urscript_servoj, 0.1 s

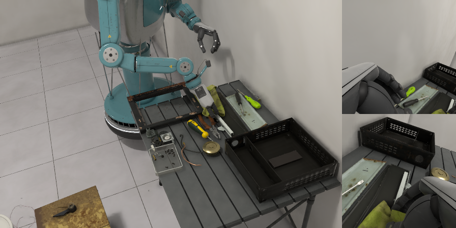R joints 24 34 -29 92 9 -58 94, 548 -292 32, 18 39 -90, 63 -75 -20, 18, tips 15 30 125, 21 63 125, 4 63 125. L joints 13 7 -51 115 -28 -49 94, 448 -79 182, 27 -74 -61, -95 -31 -5, 20, tips 15 -29 124, 21 -64 125, 4 -64 125. Torso joints 134. Camera 947 -1327 906, -39 68 -62, 90 43 -10
servoj([0.4200, 0.5969, -0.5030, 1.6139, 0.1538, -1.0208, 1.6350]) # right
rq_move(207) # right
set_thumb([0.015, 0.030, 0.125]) # right
set_index([0.021, 0.063, 0.125]) # right
set_middle([0.004, 0.063, 0.125]) # right
servoj([0.2246, 0.1283, -0.8877, 2.0000, -0.4893, -0.8572, 1.6438]) # left
rq_move(201) # left
set_thumb([0.015, -0.029, 0.124]) # left
set_index([0.021, -0.064, 0.125]) # left
set_middle([0.004, -0.064, 0.125]) # left
set_torso([0.134])

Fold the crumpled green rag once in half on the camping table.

servoj([0.4268, 0.6037, -0.4982, 1.6100, 0.2183, -1.0258, 1.6142]) # right
rq_move(234) # right
set_thumb([0.015, 0.036, 0.125]) # right
set_index([0.021, 0.058, 0.125]) # right
set_middle([0.004, 0.058, 0.125]) # right
set_index([0.021, -0.065, 0.125]) # left
set_middle([0.004, -0.065, 0.125]) # left
